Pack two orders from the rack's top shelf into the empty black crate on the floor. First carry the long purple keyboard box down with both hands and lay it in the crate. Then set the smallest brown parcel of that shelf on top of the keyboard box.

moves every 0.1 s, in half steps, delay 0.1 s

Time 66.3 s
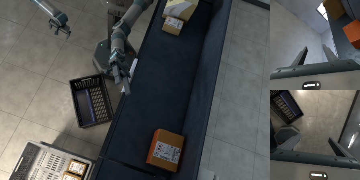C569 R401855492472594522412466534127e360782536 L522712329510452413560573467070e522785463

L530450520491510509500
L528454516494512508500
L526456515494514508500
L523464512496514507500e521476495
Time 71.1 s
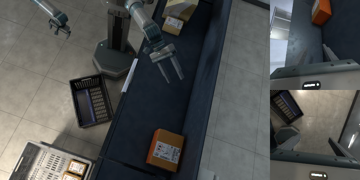C569 R401855492472594522412466534127e360782536 L590729350554540425447584507070e538737477

hold
hold
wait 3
L504502506
hold
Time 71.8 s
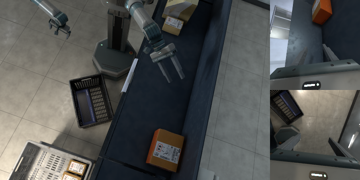C569 R401855492472594522412466534127e360782536 L590729350554540426447585507070e538737477

hold
L504498504
hold
hold
L499504520502498510540
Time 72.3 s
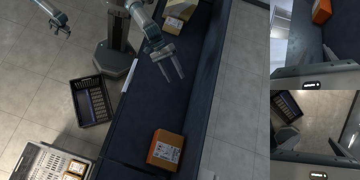C569 R401855492472594522412466534127e360782536 L590729350554540426447585507070e538737477

L494510535505496521540e498496504
L486514554508494529540
L484516563511494535500
L481518573513492540500
